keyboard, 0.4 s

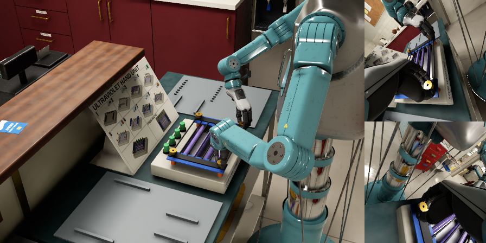R 209 953 1396, 0 100 0, 33 0 -94, 25, tips 15 27 124, 24 67 125, 6 67 125. L 111 951 1162, 0 100 -1, 12 -1 -99, 24, tips 17 -28 124, 24 -66 125, 6 -67 125. Base. Camera 1070, -1 56 83, 100 2 0

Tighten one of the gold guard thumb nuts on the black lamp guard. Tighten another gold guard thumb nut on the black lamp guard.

R> a1 r1 k1 q34 x3 thumb 1 5 -1 index -1 -1 0 middle 0 -2 0 L> a1 q35 x2 thumb -2 -4 -1 index 0 1 0 middle 0 2 -1
